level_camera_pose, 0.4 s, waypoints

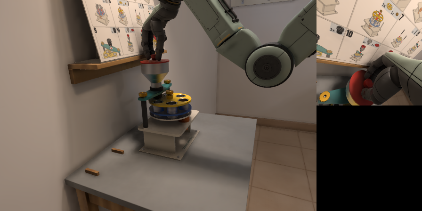R -16 66 744, -3 100 1, -52 -3 86, 28, tips 19 33 148, 31 80 150, 8 79 150, -14 52 68. Camera 397, -2 32 95, 100 6 0
R496516436497600501448497586028t500500500i500500500m500500500r500500500

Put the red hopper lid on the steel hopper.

R496512436497600501448497586029t500499500i500501500m500501500r500497510
